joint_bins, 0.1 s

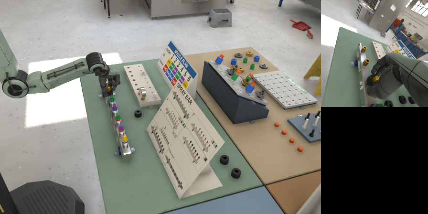R joints 27 3 105 30 -86 -53, 530 -106 116, 0 0 -100, 87 49 0, 42, tips 19 25 149, 31 87 150, 8 87 150, -14 48 80. Torso joints 823. Base. Camera -103 -1203 977, 53 59 -61, 76 -65 3

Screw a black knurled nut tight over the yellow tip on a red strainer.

129 135 120 134 116 107 71 128 129 128 128 125 128 128 127 128 128 128 128 128 128 128 128
